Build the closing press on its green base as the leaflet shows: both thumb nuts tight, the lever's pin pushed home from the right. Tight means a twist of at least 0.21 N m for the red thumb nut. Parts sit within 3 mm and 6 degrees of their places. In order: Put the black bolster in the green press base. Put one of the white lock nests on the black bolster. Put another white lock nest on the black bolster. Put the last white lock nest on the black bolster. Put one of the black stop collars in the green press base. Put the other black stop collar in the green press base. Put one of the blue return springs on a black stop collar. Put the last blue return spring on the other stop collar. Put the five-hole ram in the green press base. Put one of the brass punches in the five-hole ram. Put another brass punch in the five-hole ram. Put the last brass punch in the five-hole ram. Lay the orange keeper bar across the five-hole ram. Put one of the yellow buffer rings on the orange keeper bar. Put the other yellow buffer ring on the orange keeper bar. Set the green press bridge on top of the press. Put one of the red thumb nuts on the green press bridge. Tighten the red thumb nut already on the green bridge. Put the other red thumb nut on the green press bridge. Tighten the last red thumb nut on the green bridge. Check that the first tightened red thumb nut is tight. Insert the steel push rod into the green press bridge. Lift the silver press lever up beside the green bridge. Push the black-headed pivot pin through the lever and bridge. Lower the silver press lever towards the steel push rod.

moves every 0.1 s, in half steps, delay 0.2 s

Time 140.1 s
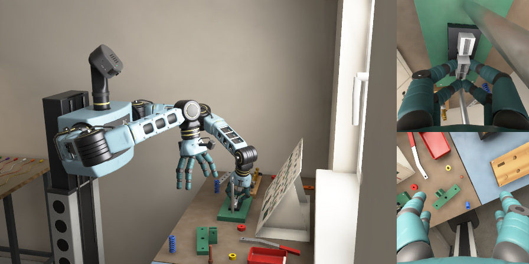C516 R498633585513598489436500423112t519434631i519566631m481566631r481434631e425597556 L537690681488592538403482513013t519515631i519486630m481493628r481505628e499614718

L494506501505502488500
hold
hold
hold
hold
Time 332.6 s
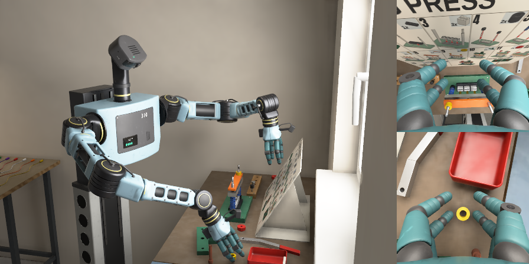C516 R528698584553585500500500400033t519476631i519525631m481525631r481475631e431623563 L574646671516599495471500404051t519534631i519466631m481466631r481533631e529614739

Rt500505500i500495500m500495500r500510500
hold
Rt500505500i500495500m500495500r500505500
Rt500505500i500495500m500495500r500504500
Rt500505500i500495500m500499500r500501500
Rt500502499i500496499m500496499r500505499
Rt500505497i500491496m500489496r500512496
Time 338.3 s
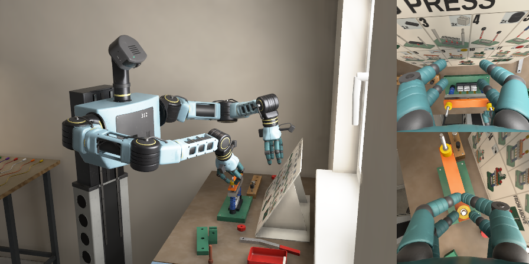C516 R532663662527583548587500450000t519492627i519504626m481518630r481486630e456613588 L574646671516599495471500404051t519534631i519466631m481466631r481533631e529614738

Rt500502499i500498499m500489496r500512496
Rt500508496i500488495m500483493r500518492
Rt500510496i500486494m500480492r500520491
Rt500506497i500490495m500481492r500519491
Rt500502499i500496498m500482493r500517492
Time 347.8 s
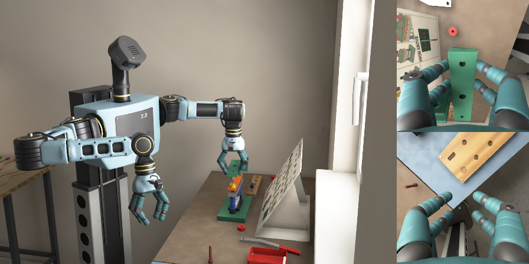C516 R464651554509599485416500446032t519476631i519524631m481524631r481476631e383598551 L534651655500600498402500520033t519525629i519475630m481475631r481525630e532609732

L531516560504508498500
L517508532
hold
hold
hold
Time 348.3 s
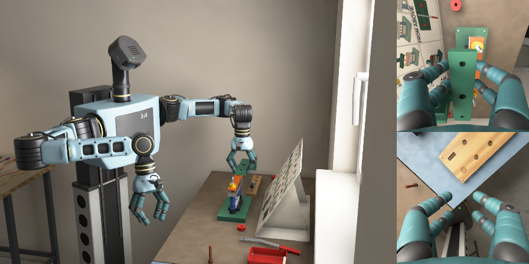C516 R464651554509598485416499446032t519476631i519524631m481524631r481476631e383598551 L540655667500600499403500525033t519525629i519475630m481475631r481525630e528609743

hold
hold
hold
L496496500
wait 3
L479496498502500499500
L460496496504500498500
L450496494
L454498494504500500500
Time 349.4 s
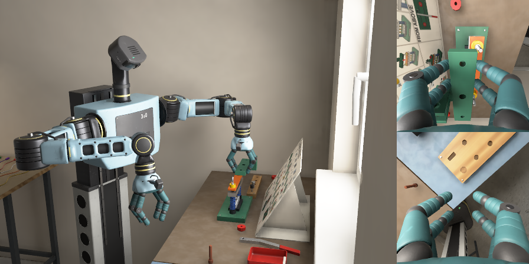C516 R464651554509598485416499446032t519476631i519524631m481524631r481476631e383598551 L540655667500600500403500525033t519525629i519475630m481475631r481525630e528609743

L467502497
L481504498
L491504500502500499500
hold
hold
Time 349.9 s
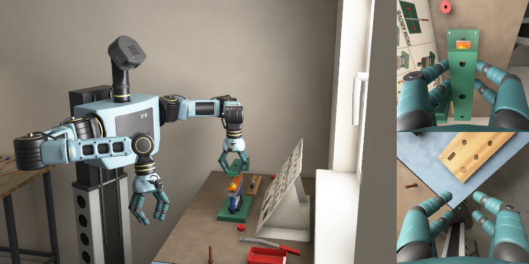C516 R464651554509598485416499446032t519476631i519524631m481524631r481476631e383598551 L532656666500600501403500525033t519525629i519475630m481475631r481525630e529610741

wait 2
L500498500
L500500500500500500500
L499504498
L498508501t500481494
L498510501
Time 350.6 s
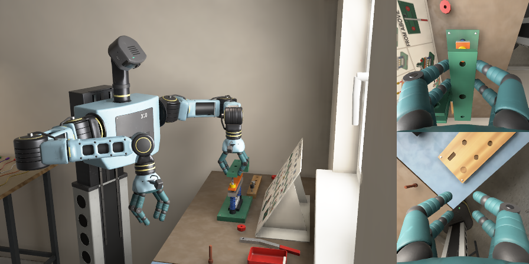C516 R464651554509598485416499446032t519476631i519524631m481524631r481476631e383598551 L532656666500600501403500525033t519525629i519475630m481475631r481525630e529610741

L498508501
hold
hold
hold
hold
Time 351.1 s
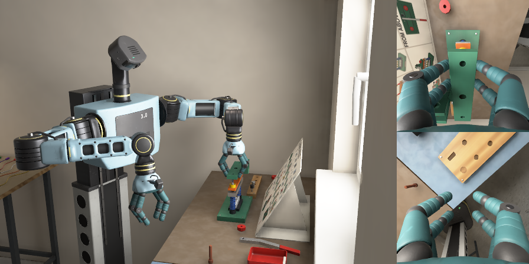C516 R464651554509598485416499446032t519476631i519524631m481524631r481476631e383598551 L532659666500600501403500525033t519525630i519475630m481475631r481525630e529610741

L496512502
L496526502
L498532501
L498526501
L498516501
hold
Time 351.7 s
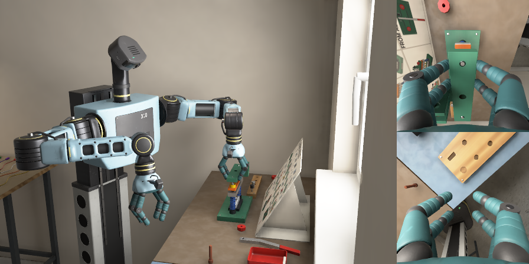C516 R464651554509598485416499446032t519476631i519524631m481524631r481476631e383598551 L532662666500600501403500525033t519525630i519475630m481475631r481525630e529611742

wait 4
L498500501t500490498i500517495m500518494r500482494
Lt500501500i500501500m500499500r500499500
Lt500502500i500498500m500498500r500502500
Lt500504500i500496500m500496500r500504500
Lm500497500
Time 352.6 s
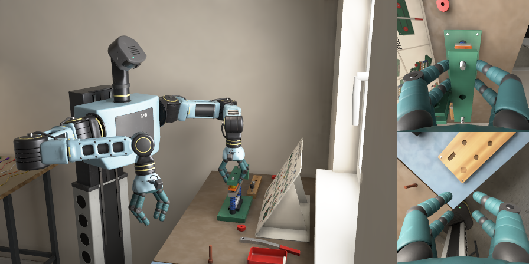C516 R464651554509598485416499446032t519476631i519524631m481524631r481476631e383598551 L532664666500600502403500525035t519525630i519474630m481474631r481526630e528612741

hold
Li500498500m500498500r500503500
Lt500502500i500498500m500498500
L499486498498496501500t500502501m500498500
L498462492498488501500t500502501
L502452474500464500500i500499501
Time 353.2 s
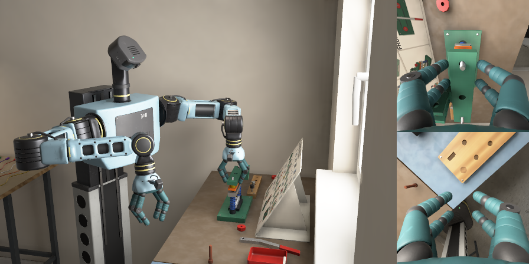C516 R464651554509598485416499446032t519476631i519524631m481524631r481476631e383598551 L532664666500600502403500525043t519529630i519470630m481470631r481530631e528612741

L506460447500428500500e523492443
L508476424500396500500
L511486409499376498500
L509496405499368498500
L510502407499364498500
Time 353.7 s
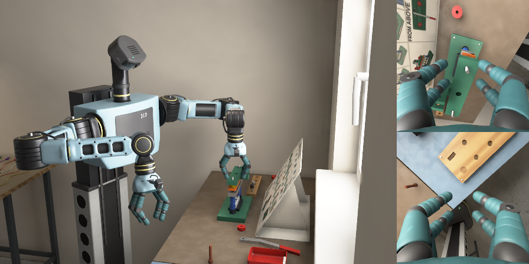C516 R464651554509598485416499446032t519476631i519524631m481524631r481476631e383598551 L533658657499600501401499484047t519532631i519468631m481469631r481531631e532611730

L509518412499362498500
L509536421498362496500
L507566436498362496500
L505596453498364496500
L502622470498372496500
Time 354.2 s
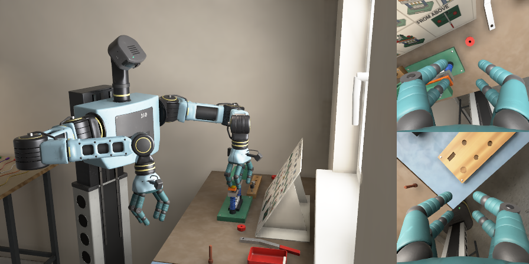C516 R464651554509598485416499446032t519476631i519524631m481524631r481476631e383598551 L536660640499600501448500415047t519532631i519468631m481469631r481531631e534614716

L500634487499386498500
L498626496499406498500
L497602504499428498500
L497570504499452498500
L497540504
